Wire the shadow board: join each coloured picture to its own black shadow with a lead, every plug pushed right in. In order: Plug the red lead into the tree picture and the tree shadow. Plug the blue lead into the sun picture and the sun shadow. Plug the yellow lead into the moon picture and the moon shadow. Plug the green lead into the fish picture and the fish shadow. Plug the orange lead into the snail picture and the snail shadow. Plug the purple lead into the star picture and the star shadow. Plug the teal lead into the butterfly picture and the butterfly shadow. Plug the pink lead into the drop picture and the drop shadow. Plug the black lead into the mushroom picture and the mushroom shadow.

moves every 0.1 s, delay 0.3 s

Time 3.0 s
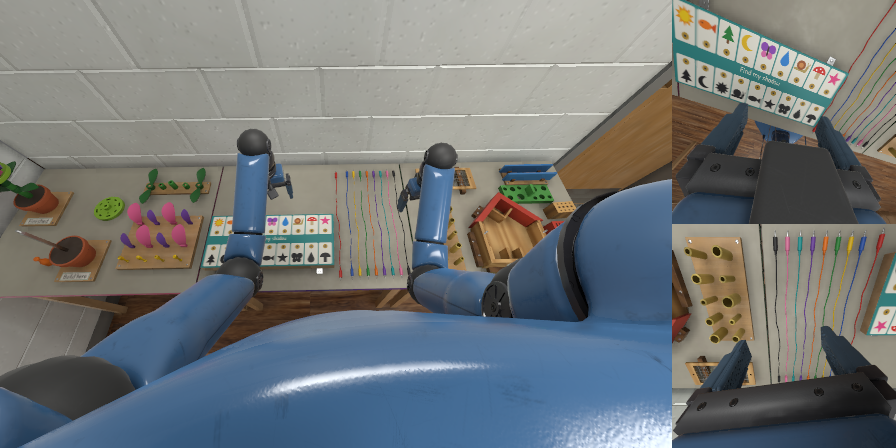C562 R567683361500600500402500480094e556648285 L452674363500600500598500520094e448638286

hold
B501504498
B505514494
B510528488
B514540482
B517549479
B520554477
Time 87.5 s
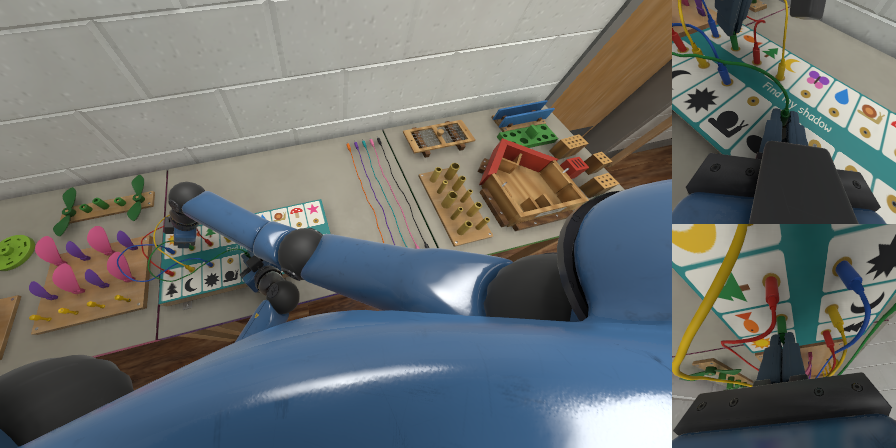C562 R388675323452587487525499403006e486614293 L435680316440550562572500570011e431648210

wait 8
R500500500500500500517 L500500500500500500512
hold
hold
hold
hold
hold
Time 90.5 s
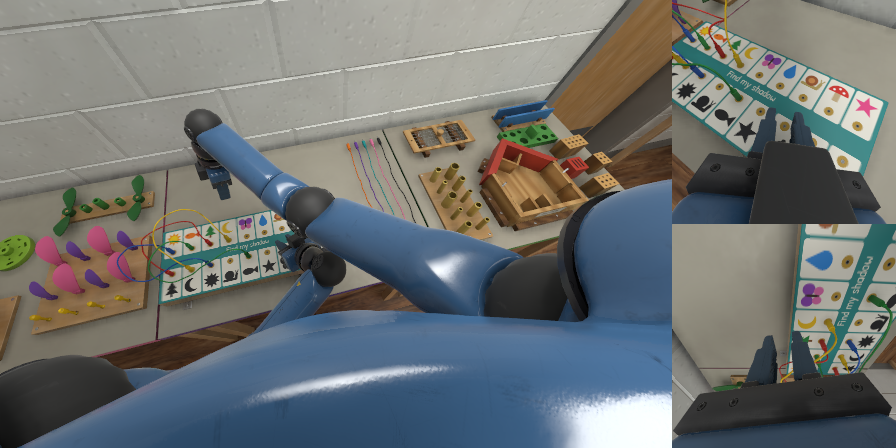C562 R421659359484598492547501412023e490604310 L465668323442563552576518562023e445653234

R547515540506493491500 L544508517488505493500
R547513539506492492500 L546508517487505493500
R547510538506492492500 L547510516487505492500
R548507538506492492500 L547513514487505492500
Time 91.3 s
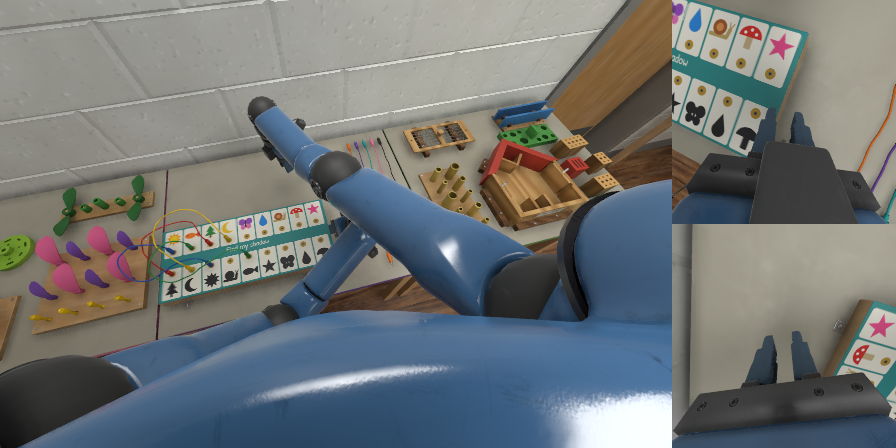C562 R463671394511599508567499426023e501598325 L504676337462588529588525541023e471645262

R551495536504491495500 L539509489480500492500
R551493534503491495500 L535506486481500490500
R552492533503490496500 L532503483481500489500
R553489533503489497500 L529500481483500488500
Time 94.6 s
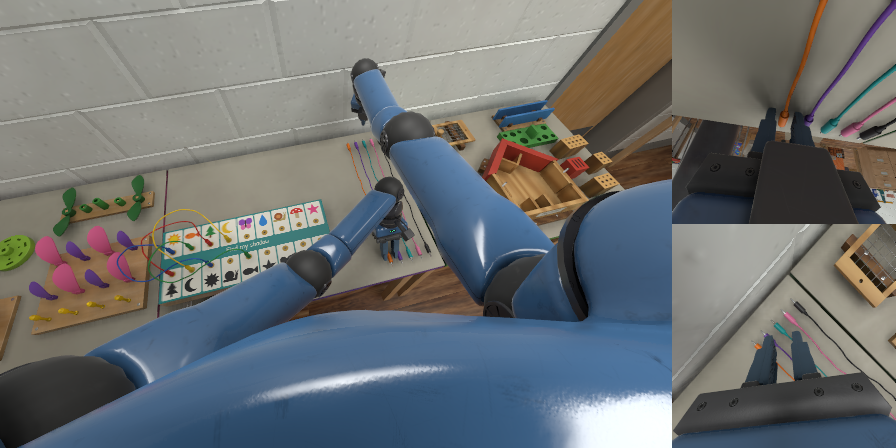C562 R531663436517594528592495462023e535591343 L544692319512587452597500525023e487626286

hold
hold
R500500500500499500500 L499499499
R500500502501498501500 L497496499502501499500
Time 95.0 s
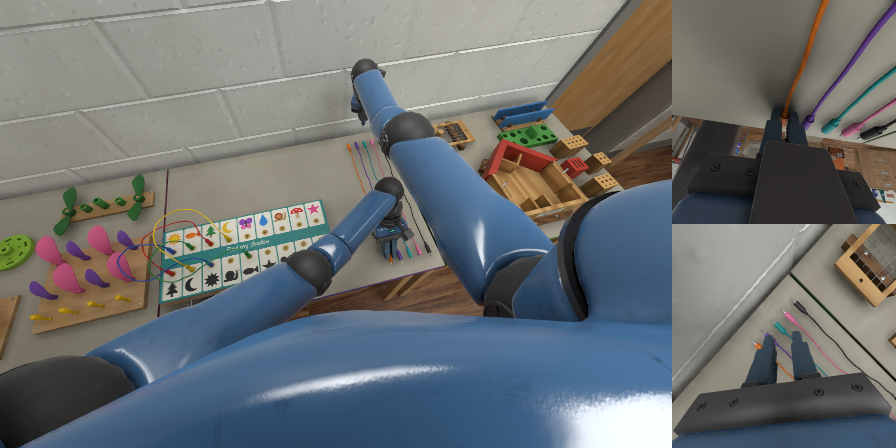C562 R531663436517594528592495462023e536591343 L544692319512587452597500525011e487625286

R500500503502497501500 L495491499504502498500
R499500504502496501500 L492488499506502496500
R498501506503494502500 L487485498509502495500
R498503509505492502500 L481483497512503494500
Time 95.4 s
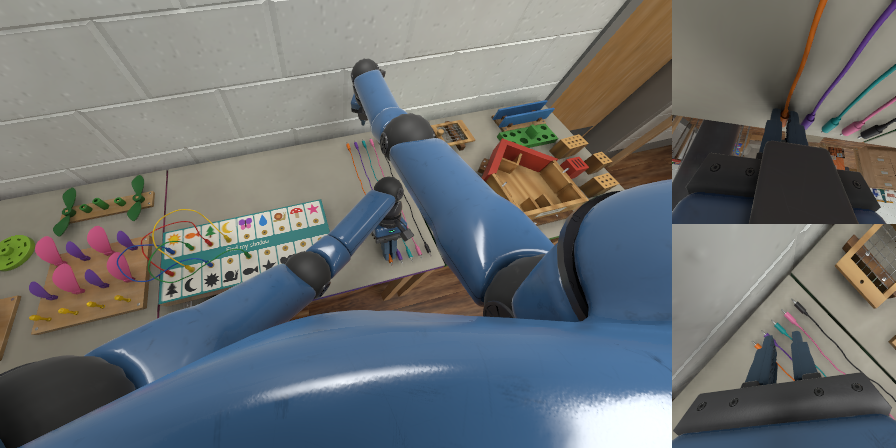C562 R531663437516594529593496464023e536592342 L543691319513587453597499524011e486627285

R495509510508489501500 L474485498515504494500
R492514511511487501500 L467487501518506494500
R489519510515486500500 L462486504521507496500
R486522507518487500500 L460484507522508499500
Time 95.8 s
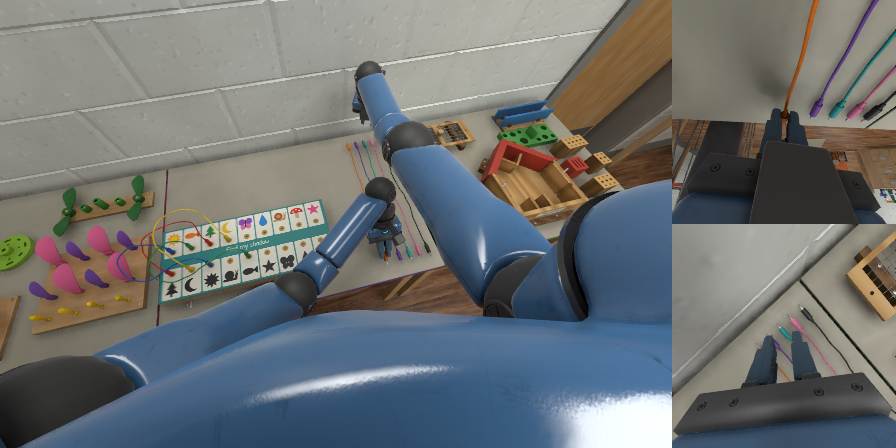C562 R531663439512593534595499470023e537595341 L539685318517591463597490521011e478637276

R483522501520489499500 L461483509523508502500
R482520496522491498500 L464482511524508505500
R483518492521494498500 L467482512523508508500
R485515489519496499500 L471484512522507509500
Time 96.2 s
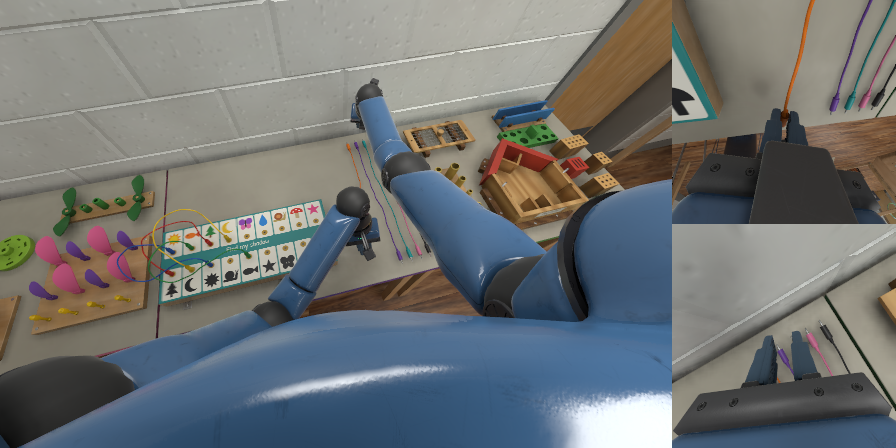C562 R527671443503585552599503490023e538611333 L524679319522597489597478507011e465647262

R487512488516497499500 L477487512519505508500
R489510488513497500500 L484490511516504506500
R491507490509497500500 L490493508511503505500
R495506492506498500500 L494495506507502503500
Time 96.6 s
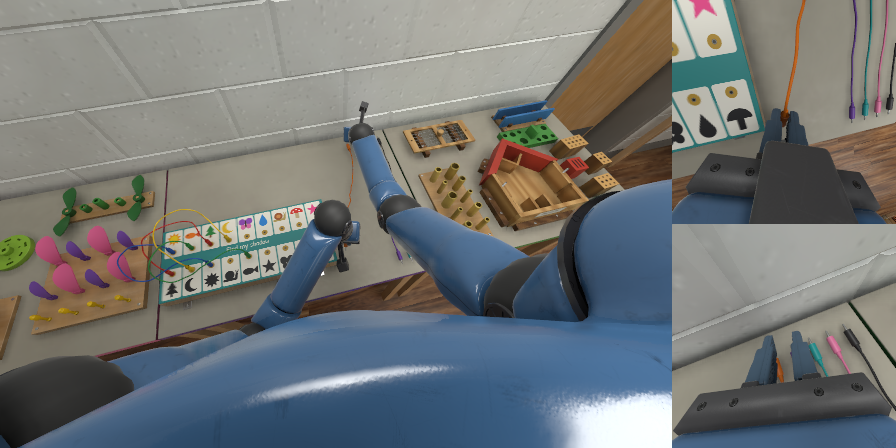C562 R518680441497563578600501503023e538628318 L507670325514596524599489487011e458651252

R497504496 L497497503504501502500
hold
R500500500
hold
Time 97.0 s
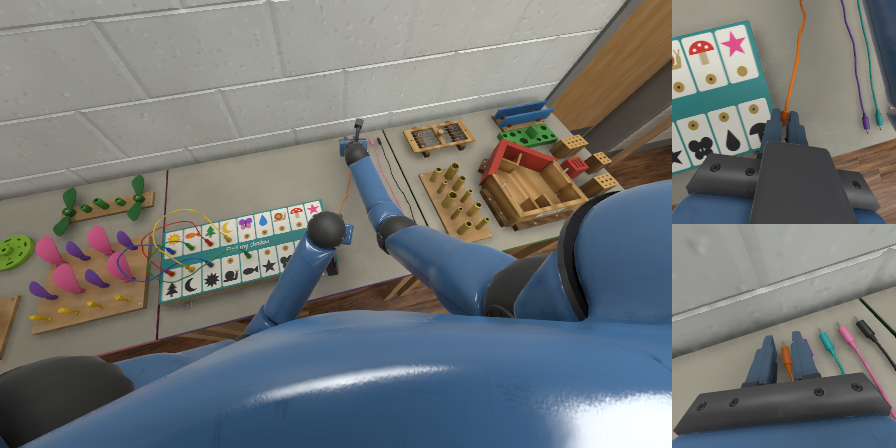C562 R515683436494551586600500507023e538635310 L502667328509591541598499481011e455652248

hold
L500500500
hold
R501499499
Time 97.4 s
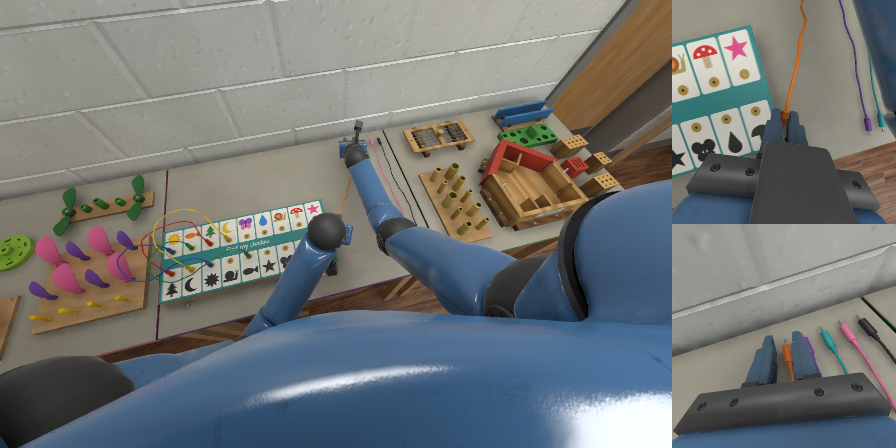C562 R514684436494550586600500507023e538635310 L501667329508591542598500481011e455652248

hold
hold
hold
R500505498
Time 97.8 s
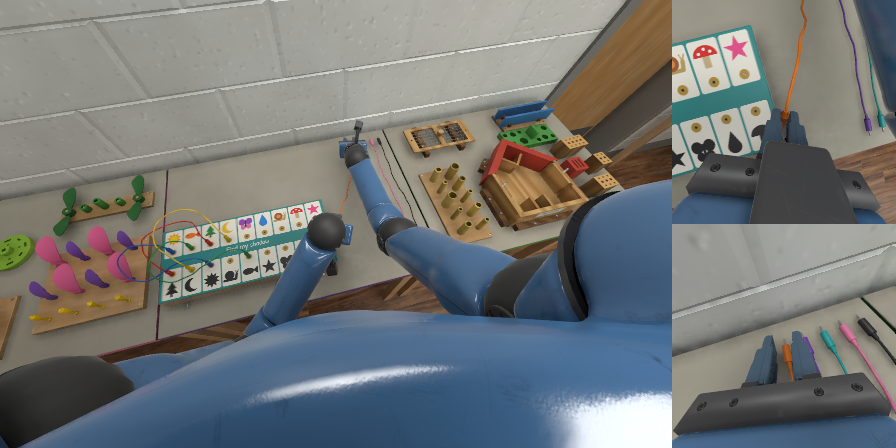C562 R514684436494550586600500507023e538635310 L501667329508591542598500481011e455652248

R499511498500501500500
R499513498
R500511500
R500509500
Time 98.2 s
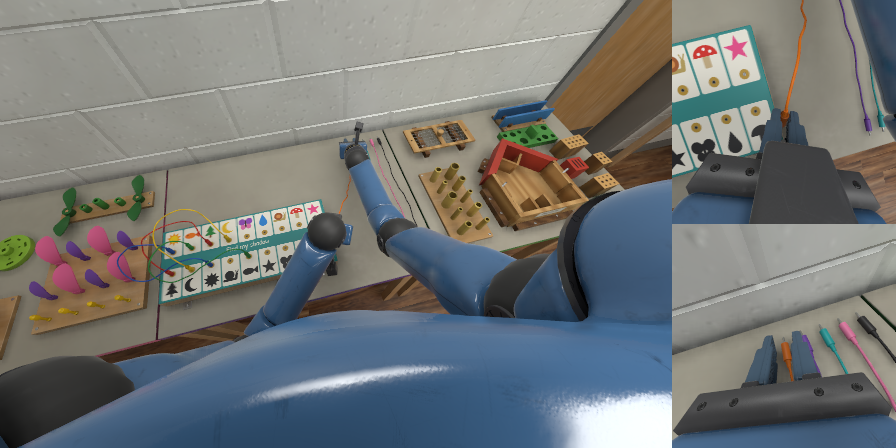C562 R515685435494550586600500507023e538635310 L501667329508591542598500481011e455652248

R500505500500501500477
R500503499
hold
hold
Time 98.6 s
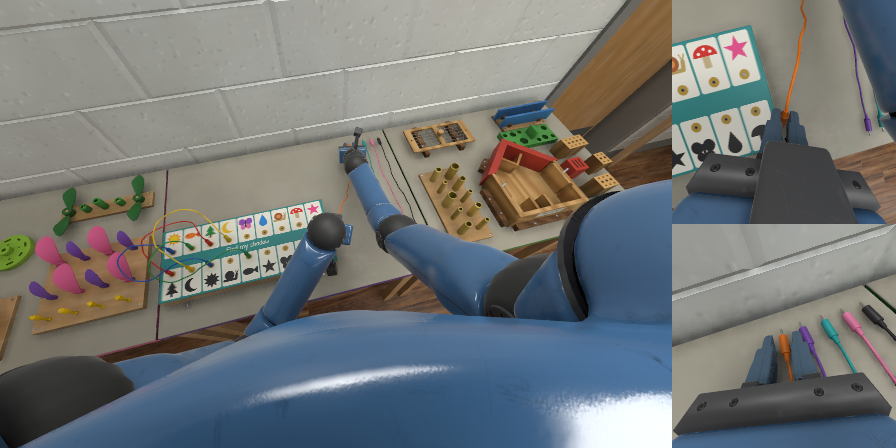C562 R514690435495550586600500506023e537634311 L501667329508591542598500481011e455652248

R500500500
hold
hold
R498496500499503502500 L495498500500498500500
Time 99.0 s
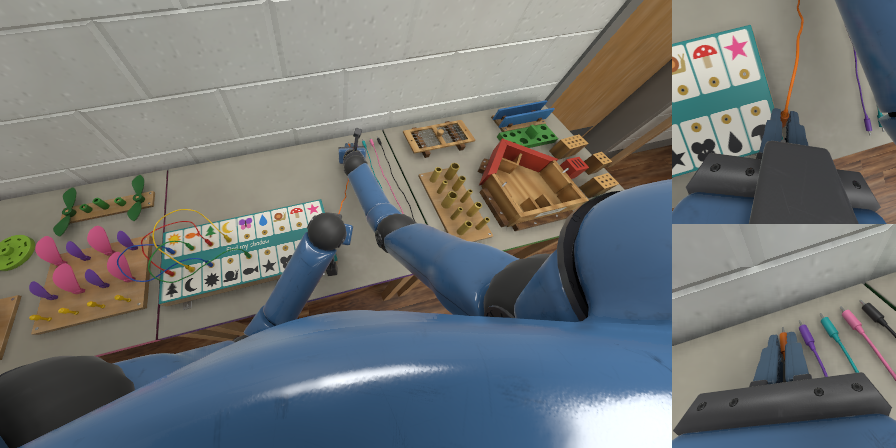C562 R514690435495550586600500506011e537634312 L501667329508591542598500481011e455652248

R496492499498506504500 L489495499500496500500
R494486498496511505500 L482492498501493499500
R492482495494515507500 L476489498502490499500
R488476492494519509500 L469487497502488500500
